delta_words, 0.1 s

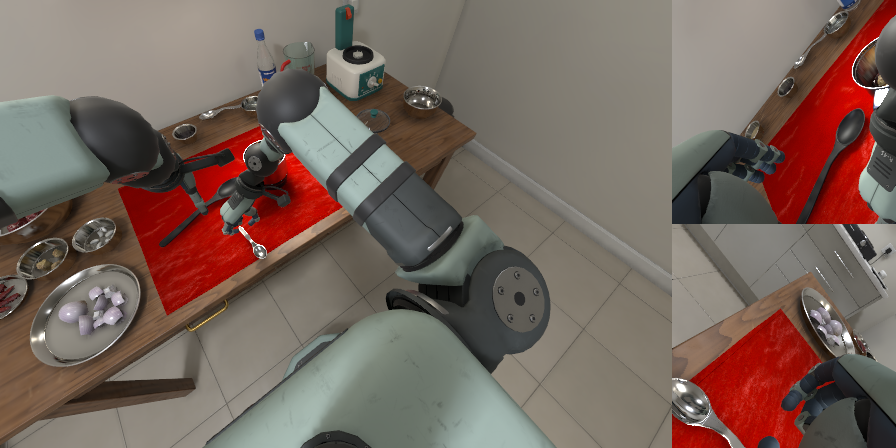R -236 574 321, -4 100 -2, -80 -5 -60, 15, tips 14 20 91, 14 58 92, 5 37 63, -9 34 56. L -268 382 292, 0 100 0, 60 0 -80, 81, tips 13 10 103, 18 -89 104, 3 -89 105, -11 -90 102. Camera 642, 0 86 50, 100 0 0

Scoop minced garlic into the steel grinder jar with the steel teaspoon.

R left 9 down 5 near 4 ccw 2 open 1t500500500i500501500m500500500r500501500 L right 0 tipaway 0
